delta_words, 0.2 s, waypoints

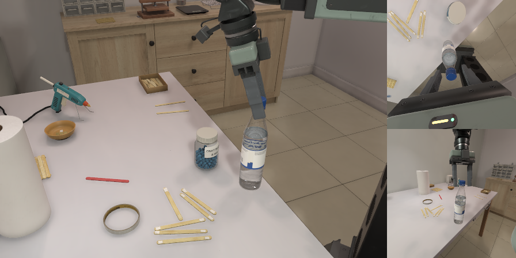R 141 325 614, 31 95 -7, 22 0 98, 60. Camera 548, 0 53 85, 100 0 0

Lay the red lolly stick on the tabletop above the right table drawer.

R left 25 tipleft 1
